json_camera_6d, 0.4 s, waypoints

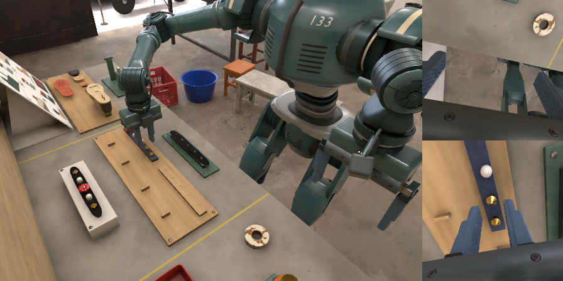R -203 -2 882, 0 77 64, 80 -39 46, 29. L 226 92 463, 0 77 64, -61 -50 61, 110. Base. Camera 617, 0 -77 -64
{"right": {"position": [-0.203, -0.002, 0.882], "rotation": [-0.604, -0.513, 0.610, 0.797, -0.389, 0.462], "gripper": 0.029}, "left": {"position": [0.226, 0.092, 0.463], "rotation": [-0.789, 0.389, -0.476, -0.614, -0.502, 0.609], "gripper": 0.110}, "base": [0.000, 0.000, 0.000]}

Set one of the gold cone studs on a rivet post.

{"right": {"position": [-0.204, 0.002, 0.886], "rotation": [-0.613, -0.510, 0.604, 0.790, -0.390, 0.473], "gripper": 0.029}, "left": {"position": [0.226, 0.091, 0.463], "rotation": [-0.789, 0.389, -0.476, -0.615, -0.502, 0.609], "gripper": 0.110}, "base": [-0.001, 0.000, 0.000]}
